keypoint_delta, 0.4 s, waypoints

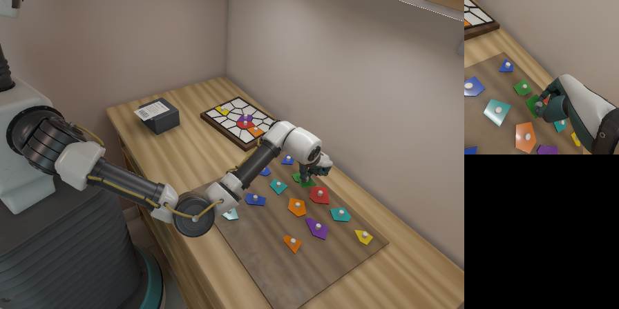R 260 687 652, 0 100 0, 72 0 69, 2, tips 15 34 124, 16 59 126, 7 43 69, -10 41 60, -22 40 55. Base. Camera 772, 3 68 73, 100 -4 0

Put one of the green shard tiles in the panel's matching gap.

R447501667506500500493500500t500506498i501495498m500500501r500500500l500500500 B500500500
